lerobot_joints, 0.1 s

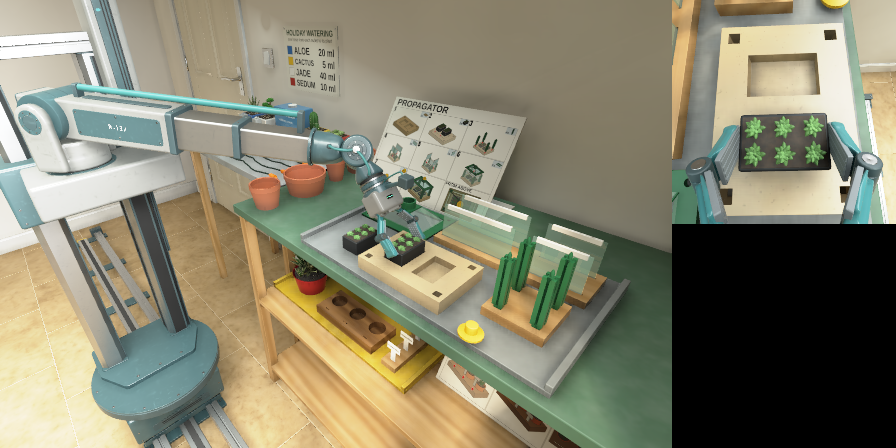R joints -38 83 130 137 -29 -54 -131, 765 445 888, 64 0 -77, 1 -100 0, 79. Torso joints 656. Base. Camera 1199 -114 1343, -67 56 -49, 66 75 -4
{"j1.pos": -37.9, "j2.pos": 83.4, "j3.pos": 129.7, "j4.pos": 137.4, "j5.pos": -28.9, "j6.pos": -53.7, "j7.pos": -131.3, "grip.pos": 82, "t1.pos": 656.5, "forward.pos": 0.0, "left.pos": 0.0, "turn_left.pos": 0.0}

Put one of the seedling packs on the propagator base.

{"j1.pos": -37.9, "j2.pos": 82.8, "j3.pos": 130.2, "j4.pos": 137.8, "j5.pos": -29.1, "j6.pos": -53.1, "j7.pos": -130.9, "grip.pos": 72, "t1.pos": 656.5, "forward.pos": 0.0, "left.pos": 0.0, "turn_left.pos": 0.0}
